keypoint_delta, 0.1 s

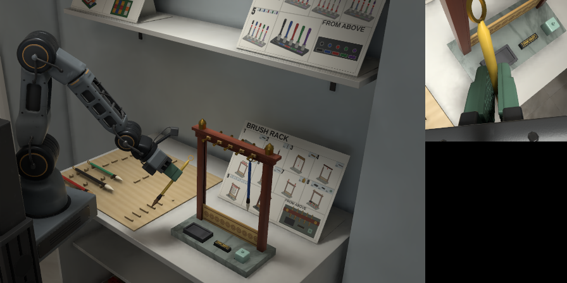R -98 758 1347, 72 69 5, 34 -29 -89, 8. Base. Camera 986, 1 43 90, 100 -2 0

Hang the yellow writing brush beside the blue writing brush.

R516502480525477475514481487 B500500500
